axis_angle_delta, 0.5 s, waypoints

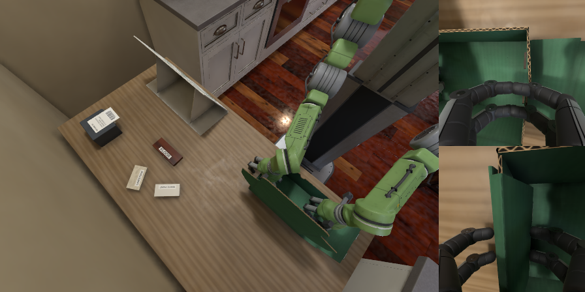R 464 -137 814, -1 -16 -99, 1 99 -16, 46, tips 19 -30 131, 18 31 131, -18 31 131, -18 -31 131. L 467 95 864, 1 -19 -98, 4 98 -18, 0, tips 18 5 129, 18 -4 129, -18 -6 130, -18 4 130. Base. Camera 767 -116 1625, -31 -27 -91, -69 73 2

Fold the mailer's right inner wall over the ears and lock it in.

right position: 0.1 0.2 1.1; rotation: 1.00 -0.03 0.00 6.6; gripper: 4.5; thumb: 0.0 0.0 0.0; index: 0.0 -0.1 0.0; middle: 0.0 -0.1 0.0; ring: 0.0 0.0 0.0
left position: -0.3 -0.1 -1.2; rotation: -0.60 0.79 -0.08 1.2; thumb: 0.0 -1.6 -1.1; index: 0.0 2.4 -1.9; middle: 0.0 2.7 -2.1; ring: 0.0 -2.6 -2.1
base: 0.0 0.0 0.0
